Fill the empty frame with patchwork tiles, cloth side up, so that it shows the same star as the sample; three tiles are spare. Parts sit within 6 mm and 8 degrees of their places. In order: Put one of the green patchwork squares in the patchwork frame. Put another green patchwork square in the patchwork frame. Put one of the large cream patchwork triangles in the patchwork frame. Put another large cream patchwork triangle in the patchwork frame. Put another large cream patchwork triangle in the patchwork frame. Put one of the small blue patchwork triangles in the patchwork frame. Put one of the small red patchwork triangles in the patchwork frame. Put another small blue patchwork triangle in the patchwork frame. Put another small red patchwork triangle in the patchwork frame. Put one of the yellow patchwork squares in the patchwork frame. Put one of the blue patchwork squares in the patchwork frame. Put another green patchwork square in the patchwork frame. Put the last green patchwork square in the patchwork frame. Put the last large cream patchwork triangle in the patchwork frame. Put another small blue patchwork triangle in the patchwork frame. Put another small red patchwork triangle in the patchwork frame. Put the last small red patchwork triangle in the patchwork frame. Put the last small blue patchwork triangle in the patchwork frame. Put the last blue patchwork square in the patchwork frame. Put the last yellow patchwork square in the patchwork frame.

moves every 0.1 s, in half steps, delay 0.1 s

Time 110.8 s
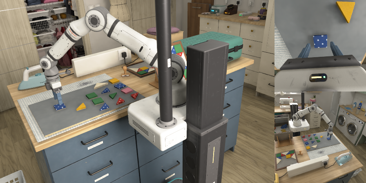C526 R379660558500600500555500416069e455549539

hold
hold
hold
R504514501500504500500
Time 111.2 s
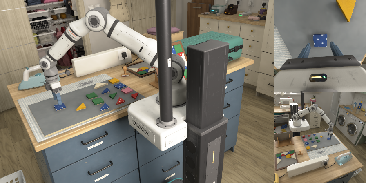C526 R379660557500600500555500416069e455550539

R504530501500508500500
R504538501
R500534500500502500481
R500522500
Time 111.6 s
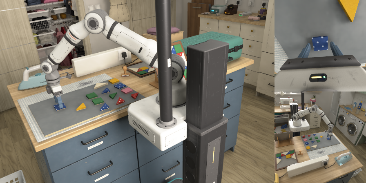C526 R380667558500600500552500414069e453552539

R500510500
hold
hold
hold
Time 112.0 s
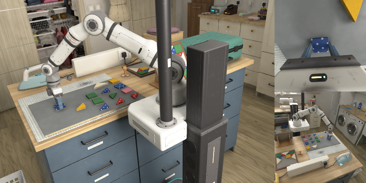C526 R380669558500600500552500414054e452554540

hold
R500500500500500500496
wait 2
R500484500
R505468504
R523458519
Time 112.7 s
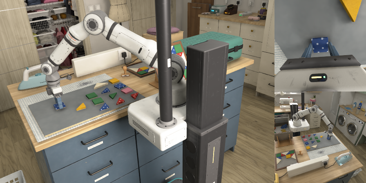C526 R380667558500600500552500414053e452553540

R545456541
R568460566
R586470581
R595478586500498500500
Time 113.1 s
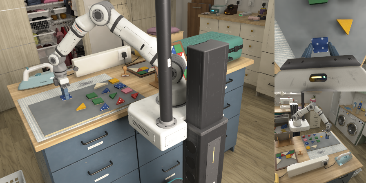C526 R391658569500600500552500414053e460545543

R595480586
R594482588501498498500
R596484589
R597486587501498498500
